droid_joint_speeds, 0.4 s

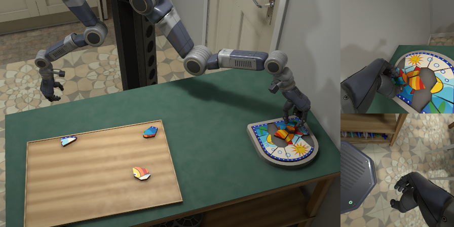R joints 87 -23 -23 79 -7 -57 -62, 171 -294 545, -56 0 -83, 83 0 -56, 32, tips 15 23 124, 21 70 125, 4 70 125, -12 70 122, -28 73 109. L joints 89 50 4 54 6 -67 2, 118 830 873, 18 1 -98, 4 -100 0, 13, tips 16 -28 124, 16 -67 125, 7 -45 63, -10 -43 56, -22 -42 51. Torso joints 570. Base. Camera 1174 929 1984, -59 -34 -74, -49 87 -2

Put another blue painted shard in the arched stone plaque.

[0.00, 0.00, 0.00, 0.00, 0.00, 0.00, 0.00, 0.67, 0.000, 0.000, 0.000, 0.000, 0.000, 0.000, 0.000, 0.000, 0.000, 0.000, 0.000, 0.000, 0.000, 0.000, 0.000, 0.00, -0.02, 0.00, -0.04, 0.00, 0.06, -0.01, 1.00, 0.000, 0.000, 0.000, 0.000, 0.000, 0.000, 0.000, 0.000, 0.000, 0.000, 0.000, 0.000, 0.000, 0.000, 0.000, 0.000, 0.000, 0.000, 0.000]
